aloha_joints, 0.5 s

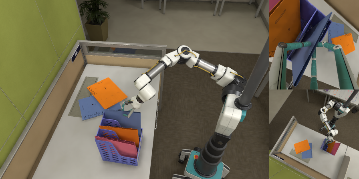R joints 113 2 -102 76 -97 68 -32, 643 194 333, 54 13 -83, 32 -94 7, 9, tips 0 -17 196, 6 4 199, -8 3 199. Torso joints 360. Base. Camera 181 866 1452, 33 -59 -74, -90 -44 -4
[1.973, 0.033, -1.787, 1.328, -1.696, 1.184, -0.557, 0.05, 0.000, -0.017, 0.196, 0.006, 0.004, 0.199, -0.008, 0.003, 0.199, 0.360, 0.000, 0.000, 0.000]

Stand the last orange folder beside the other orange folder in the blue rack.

[1.973, 0.033, -1.787, 1.328, -1.697, 1.184, -0.556, 0.24, 0.000, -0.029, 0.199, 0.024, 0.014, 0.199, -0.023, 0.013, 0.200, 0.360, 0.000, 0.000, 0.000]
